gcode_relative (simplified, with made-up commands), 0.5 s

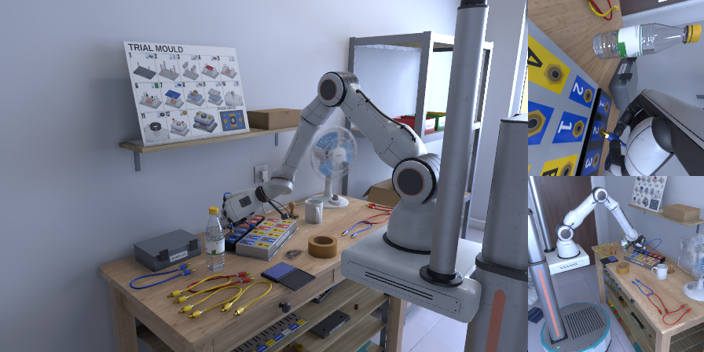R 774 33 65, 69 -20 -69, 25 97 -3, 0, tips 24 51 155, 26 80 156, 9 64 89, -14 61 80, -31 59 72. Base. Camera -303 1004 641, 66 -71 -25, -74 -68 0

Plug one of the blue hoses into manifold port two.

G91 G1 X-10.7 Y5.1 Z-1.2
M100 (thumb) 2.4 14.3 -10.1
M100 (index) 3.9 -13.6 -10.1
